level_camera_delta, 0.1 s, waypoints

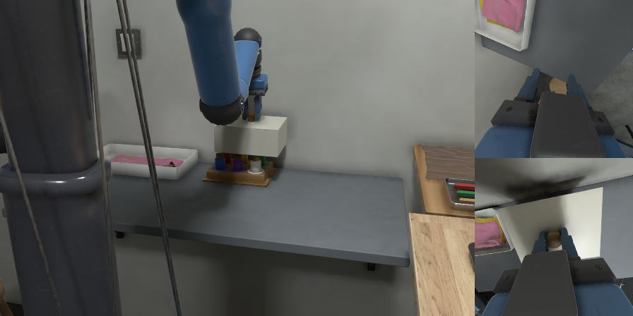R 37 361 1441, 5 98 21, 96 1 -27, 29. L -516 407 1369, 5 98 20, -10 20 -97, 56. Base. Camera 1360, 0 33 95, 100 1 0

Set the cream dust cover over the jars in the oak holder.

R474502508499504499488 L500500500 B500500500
